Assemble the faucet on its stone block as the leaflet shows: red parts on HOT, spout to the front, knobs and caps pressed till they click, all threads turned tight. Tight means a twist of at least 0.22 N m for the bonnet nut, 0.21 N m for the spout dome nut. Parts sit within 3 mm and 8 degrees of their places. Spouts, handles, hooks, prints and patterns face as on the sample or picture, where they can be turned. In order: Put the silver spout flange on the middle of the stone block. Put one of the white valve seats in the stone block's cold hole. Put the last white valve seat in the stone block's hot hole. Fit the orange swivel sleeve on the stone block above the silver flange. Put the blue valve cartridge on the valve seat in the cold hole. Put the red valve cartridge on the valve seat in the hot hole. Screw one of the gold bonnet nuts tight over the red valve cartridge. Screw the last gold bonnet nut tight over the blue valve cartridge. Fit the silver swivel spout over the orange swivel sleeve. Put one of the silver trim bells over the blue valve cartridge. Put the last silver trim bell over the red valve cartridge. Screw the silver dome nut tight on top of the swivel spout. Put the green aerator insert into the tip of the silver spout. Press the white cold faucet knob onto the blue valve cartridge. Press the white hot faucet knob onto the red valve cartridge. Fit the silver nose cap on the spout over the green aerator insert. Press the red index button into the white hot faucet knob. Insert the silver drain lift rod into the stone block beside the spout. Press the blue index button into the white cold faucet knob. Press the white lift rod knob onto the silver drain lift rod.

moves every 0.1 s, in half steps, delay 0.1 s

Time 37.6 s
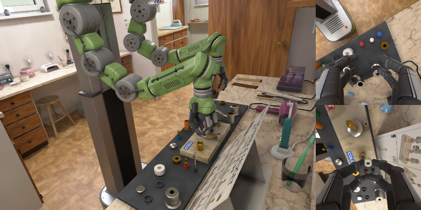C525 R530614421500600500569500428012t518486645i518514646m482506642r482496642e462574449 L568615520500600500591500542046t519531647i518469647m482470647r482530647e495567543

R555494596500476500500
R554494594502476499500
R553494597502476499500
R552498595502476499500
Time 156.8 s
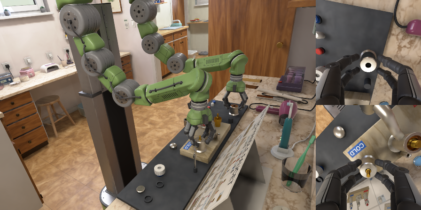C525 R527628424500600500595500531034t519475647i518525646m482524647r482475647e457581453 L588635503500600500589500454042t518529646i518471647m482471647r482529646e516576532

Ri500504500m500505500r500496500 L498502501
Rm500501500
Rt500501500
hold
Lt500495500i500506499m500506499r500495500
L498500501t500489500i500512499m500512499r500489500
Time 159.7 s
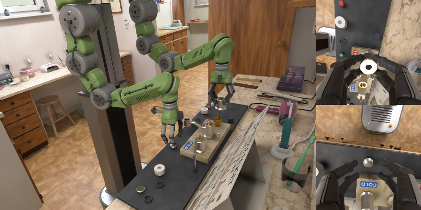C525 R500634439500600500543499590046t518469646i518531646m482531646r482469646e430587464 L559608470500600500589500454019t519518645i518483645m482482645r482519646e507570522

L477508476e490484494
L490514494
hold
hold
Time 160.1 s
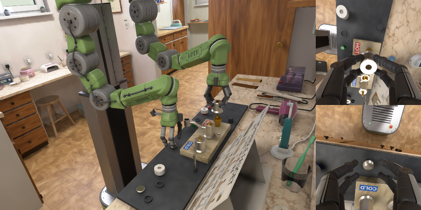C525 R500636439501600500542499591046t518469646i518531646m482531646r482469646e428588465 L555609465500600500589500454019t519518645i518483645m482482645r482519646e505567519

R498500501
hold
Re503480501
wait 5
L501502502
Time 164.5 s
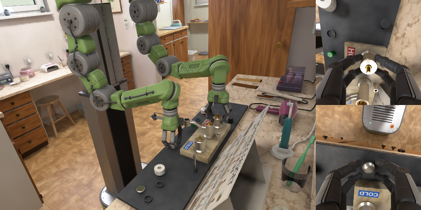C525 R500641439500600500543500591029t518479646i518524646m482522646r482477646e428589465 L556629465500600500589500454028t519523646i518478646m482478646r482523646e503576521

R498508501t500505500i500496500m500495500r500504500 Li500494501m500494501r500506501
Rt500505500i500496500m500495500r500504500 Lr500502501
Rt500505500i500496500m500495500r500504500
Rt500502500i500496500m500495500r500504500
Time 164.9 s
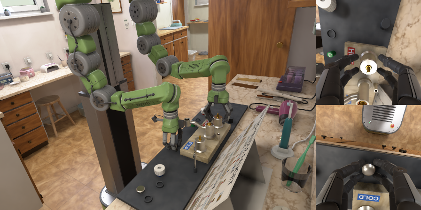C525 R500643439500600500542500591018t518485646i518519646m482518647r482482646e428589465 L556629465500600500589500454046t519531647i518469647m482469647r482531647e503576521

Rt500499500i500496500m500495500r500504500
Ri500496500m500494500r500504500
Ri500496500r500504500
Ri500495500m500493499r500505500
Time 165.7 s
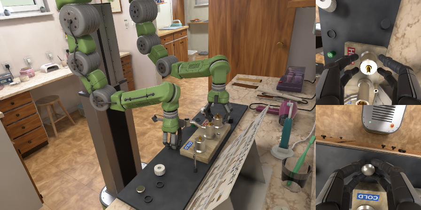C525 R501643439501600500542500591013t518485647i518514647m482513648r482487647e428589465 L556629465500600500589500454046t519531647i518469647m482469647r482531647e503576521

Rt500514494i500480490m500479490r500520490
Ri500482491m500481491
Rt500513494m500486493r500516492
Ri500482492r500515493
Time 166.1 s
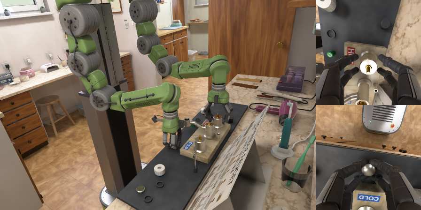C525 R500643439500600500542500591005t519489646i518510646m482506645r482493645e428589465 L556629465500600500589500454046t519531647i518469647m482469647r482531647e503576521

hold
Rt499510496m500484492r500516492
hold
hold
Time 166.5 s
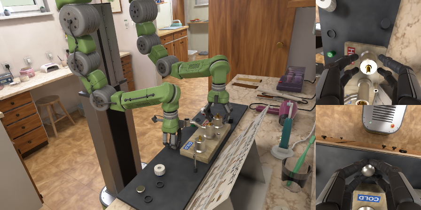C525 R500644439500600500542500591000t519492645i518508645m482506645r482493645e428589465 L556629465500600500589500454046t519531647i518469647m482469647r482531647e503576521

hold
hold
R499498503
hold
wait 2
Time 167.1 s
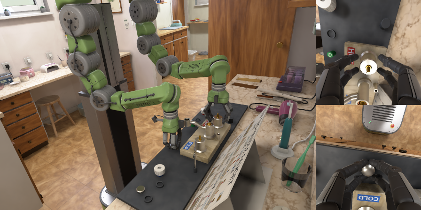C525 R500643439500600500542500591000t519492645i518508645m482506645r482492645e428589465 L556629465500600500589500454046t519531647i518469647m482469647r482531647e503576521

R498486501 L498486501
R501470502500496500500 L497470502
R507446500500480500500 L498442508500504500500
R514430504500460500500 L498424517500510500500
R521432504500442500500 L499424547500524500500
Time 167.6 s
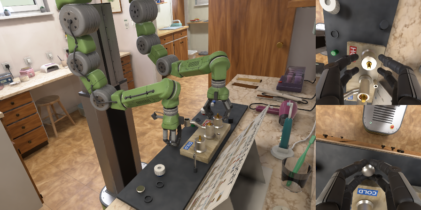C525 R501640439500600500540500592000t519492645i518508645m482506645r482492645e429588465 L555625465500600500589500454046t519531647i518469647m482469647r482531647e503574521

R526446506498430501500 L496442578500538500500
R529458506498424501500 L497472603503550501500
R527466507500424500500 L496498610503554501500
R526474506500422500500 L496512610503554501500
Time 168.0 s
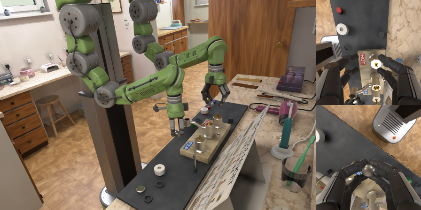C525 R506626440500600499491501600000t519492645i518508645m482506645r482492645e435584463 L555612479500600499574499433046t519531647i518469647m482469647r482531647e500570529

R527478503500422500500 L497514600500550500500
R527480503500424500500 L497512575500538500500
R528482505500424500500 L497506548503526501500
R528484505500422500500 L499502522
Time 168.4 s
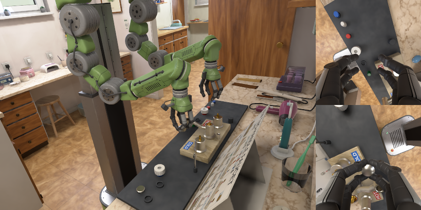C525 R512621441500600500440500580000t519492645i518508645m482506645r482492645e441580462 L555614500500600499547499412046t519531647i518469647m482469647r482531647e492571540

R527484503500422500500 L498500508502504499500
R527482503499424498500
R526482506501424497500
R526484506502424499500
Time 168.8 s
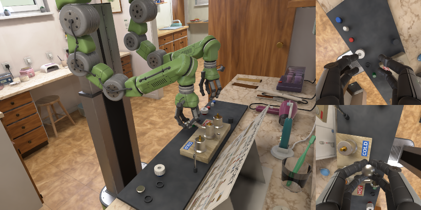C525 R519618442500600499407500536000t519492645i518508645m482506645r482492645e446576461 L555614502500600500542500409046t519531647i518469647m482469647r482531647e490570541

R525484504500422500500
R527484503499424498500
R526484506499424498500
R526484506500424500500
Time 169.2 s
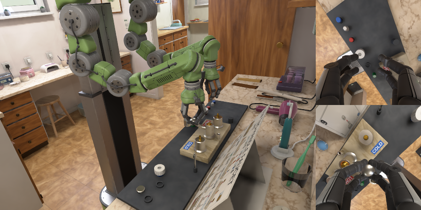C525 R524615442500600500402500482000t519492645i518508645m482506645r482493645e452572460 L555614502500600500542500409046t519531647i518469647m482469647r482531647e490570541

R526482506500422500500
R527484503499422498500
R527484503501424497500
R525484504500424500500
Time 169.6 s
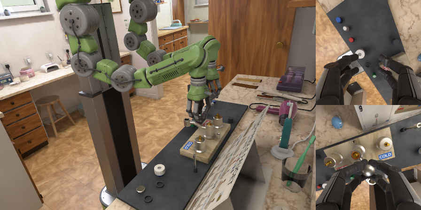C525 R531612443500600500427500432000t519492645i518508645m482506645r482493645e457567459 L555614502500600500542500409046t519531647i518469647m482469647r482531647e490570541

R526484506500424500500
R526486506500424500500
R525490504502424499500
R525498504501426497500
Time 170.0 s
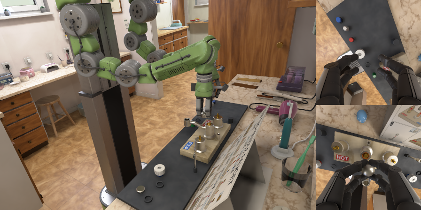C525 R537610444500600500473500404000t519492645i518508645m482506645r482493645e462561459 L555614502500600500542500409046t519531647i518469647m482469647r482531647e490570541

R523510503499434498500
R514522504500454500500
R505526501500476500500
R500518500
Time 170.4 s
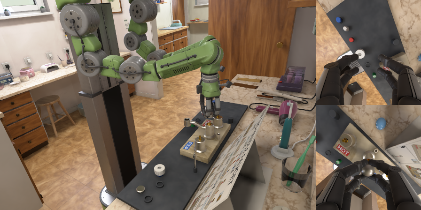C525 R542612445500600500518500402000t519492645i518508645m482506645r482493645e466559459 L555614502500600500542500409046t519531647i518469647m482469647r482531647e490570541

hold
hold
hold
hold
hold
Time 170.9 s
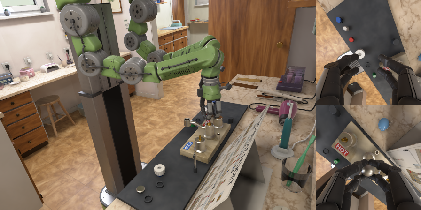C525 R542614445500600500521500402000t519492645i518508645m482506645r482493645e466560459 L555615502500600500542500409046t519531647i518469647m482469647r482531647e490570541

R497498499
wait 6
R495502499
R494504497
R494508497
R495512499
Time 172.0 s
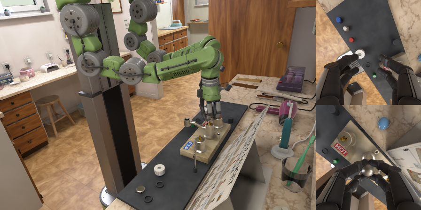C525 R541615445500600500521500402000t519492645i518508645m482506645r482493645e466560459 L555614502500600500542500409046t519531647i518469647m482469647r482531647e490570541

R497512499
R498510501499500498500
R498508501
R497508502
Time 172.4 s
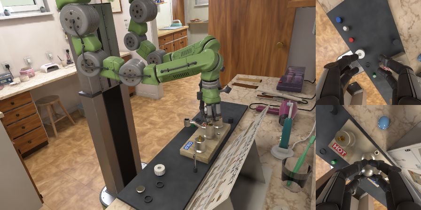C525 R541617444500600500521500402000t519492645i518508645m482506645r482493645e466561459 L555614502500600500542500409046t519531647i518469647m482469647r482531647e490570541

R497506499
R497506499
hold
hold
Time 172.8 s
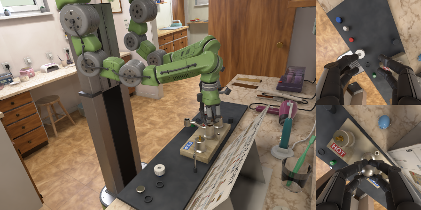C525 R541619444500600500521500402000t519492645i518508645m482506645r482493645e465562459 L555614502500600500542500409046t519531647i518469647m482469647r482531647e490570541

R498502501500518500500
R498502501500540500500t499509495i500483491m500483491r500518491
R497504502500570500500
R497504502500592500500 L500500500
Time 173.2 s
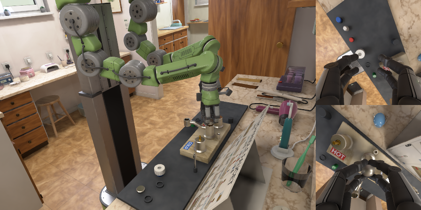C525 R541619444500600500503500400000t519493645i518508645m482506645r482493645e465563459 L555614502500600500542500409046t519531647i518469647m482469647r482531647e490570541

R498504501500610500500
R498504501500618500500
R498504501500622500500
R498506501500622500500
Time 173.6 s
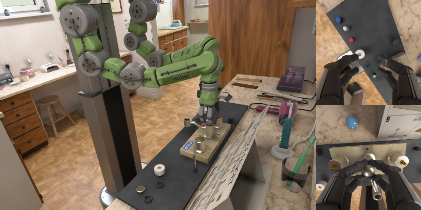C525 R541619444500600500440500420000t520493644i518507644m482506645r482493645e466565459 L555615502500600500542500409046t519531647i518469647m482469647r482531647e490570541

R498506501500622500500
R498506501500622500500
R498506501500624500500
R498508501498624501500
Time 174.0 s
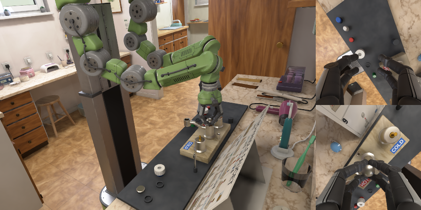C525 R541619445500600500400500505000t520493644i518507644m482506645r482493645e466568459 L555615502500600500542500409046t519531647i518469647m482469647r482531647e491570541

R497508499498622501500
R497506499500622500500
R497506499501624502500
R497506499501624502500
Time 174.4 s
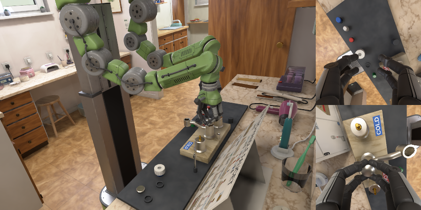C525 R541619445500600500440500580000t520493644i518507644m482506644r482493645e466571459 L555615502500600500542500409046t519531647i518469647m482469647r482531647e491570541

R497506499500622500500
R497506499500622500500
R496506500501622502500
R496506500501622502500
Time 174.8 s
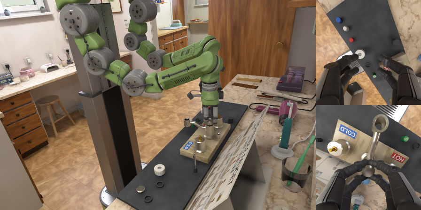C525 R541620445500600500522500598000t520493644i518507644m482506644r482493645e467573458 L555615502500600500542500409046t519531647i518469647m482469647r482531647e491570541

R496506500501622502500
R496506500501622502500
R496506500501622502500
R496506500500622500500
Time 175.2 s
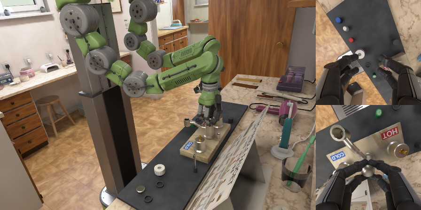C525 R542620444500600500588500547000t520493644i518507644m482506644r482493645e467574458 L555615502500600500542500409046t519531647i518469647m482469647r482531647e491570541

R496506500500624500500
R496506500501622502500
R497506502503616501500
R497504502502606499500
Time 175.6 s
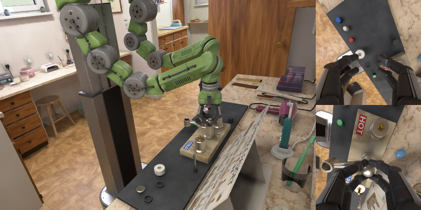C525 R541620444500600500593500463000t520493644i518507644m482506644r482493645e468576458 L555615502500600500542500409046t519531647i518469647m482469647r482531647e490570541

R497504502500584500500
R497504502500560500500
R497504502500532500500
hold
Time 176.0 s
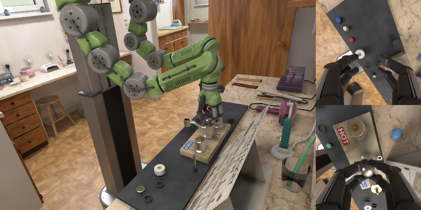C525 R541620444500600500561499421000t520493644i518507644m482506644r482493645e468576458 L555615502500600500542500409046t519531647i518469647m482469647r482531647e490570541

hold
R497496502t499509496
R497490502t499504498i500490496m500490495r500511495
R497488502t499495501i500502500m500503500r500497500
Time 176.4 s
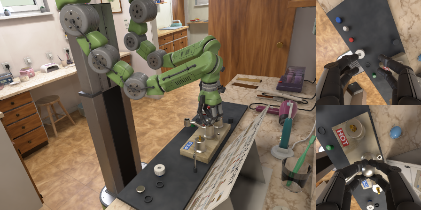C525 R541620444500600500560500420000t520493644i518507644m482506645r482493645e468576458 L555615502500600500542500409046t519531647i518469647m482469647r482531647e490570541

R497488502502498499500t499488502i500511502m500513502r500488502
R497490502502482499500t499488502i500513502m500514502r500487502
R497492499499462498500t499490501i500512501m500514501r500488501
R497500499500436500500t499496500i500505500m500507500r500494500
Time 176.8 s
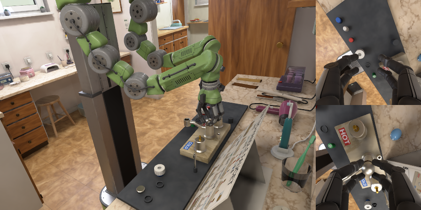C525 R541618444500600500566500425021t519481646i518518647m482518647r482482647e468576458 L555614502500600500542500409046t519531647i518469647m482469647r482531647e490570541

R499500498500414500500t500499500i500501500m500501500r500499500
R499500498500396500500t500501500i500499500
R497500499500388500500
R497498502500386500500i500499500m500499500
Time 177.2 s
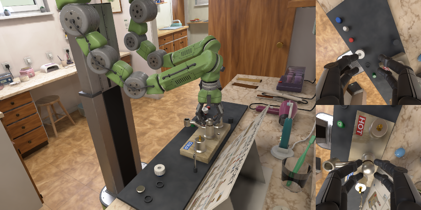C525 R541618444500600500598500480026t518479646i518521647m482521647r482479647e468575458 L555615502500600500542500409046t519531647i518469647m482469647r482531647e490570541

R497498502500384500500
R498498501500384500500
R497500499500384500500
R497500499500384500500
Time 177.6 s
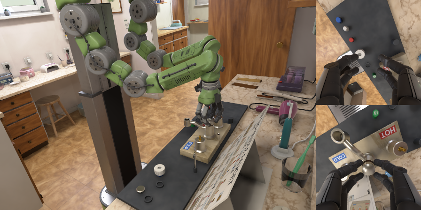C525 R541618444500600500581500559025t518480646i518520647m482520647r482480647e468574458 L555615502500600500542500409046t519531647i518469647m482469647r482531647e490570541

R497498499500384500500
R498498501500384500500
R498498501500386500500
R498500501500386500500
